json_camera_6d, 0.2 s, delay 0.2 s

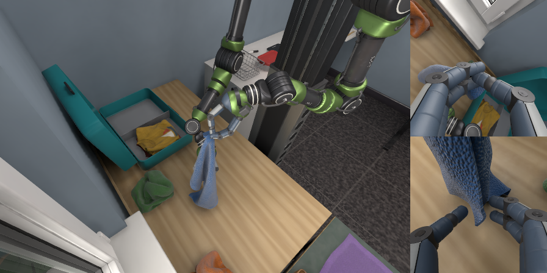R -1 185 974, -6 100 5, -100 -6 4, 29, tips 0 -23 146, 12 22 147, -12 22 147. L 23 -8 642, -61 76 21, -79 -56 -26, 0, tips 0 0 140, 12 0 143, -12 -2 144. Base. Camera 942, 3 -64 -77
{"right": {"position": [-0.001, 0.185, 0.974], "rotation": [-0.047, 0.044, -0.998, -0.997, -0.064, 0.044], "gripper": 0.029, "thumb": [0.000, -0.023, 0.146], "index": [0.012, 0.022, 0.147], "middle": [-0.012, 0.022, 0.147]}, "left": {"position": [0.023, -0.008, 0.642], "rotation": [0.079, 0.323, -0.943, -0.788, -0.559, -0.258], "gripper": 0.000, "thumb": [0.000, 0.000, 0.140], "index": [0.012, 0.000, 0.143], "middle": [-0.012, -0.002, 0.144]}, "base": [0.000, 0.000, 0.000]}

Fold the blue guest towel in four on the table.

{"right": {"position": [0.000, 0.185, 0.974], "rotation": [-0.046, 0.044, -0.998, -0.997, -0.064, 0.043], "gripper": 0.019, "thumb": [0.000, -0.020, 0.146], "index": [0.012, 0.019, 0.147], "middle": [-0.012, 0.018, 0.147]}, "left": {"position": [0.023, -0.008, 0.642], "rotation": [0.079, 0.323, -0.943, -0.788, -0.559, -0.258], "gripper": 0.000, "thumb": [0.000, -0.019, 0.127], "index": [0.012, 0.016, 0.133], "middle": [-0.012, 0.017, 0.133]}, "base": [0.000, 0.000, 0.000]}
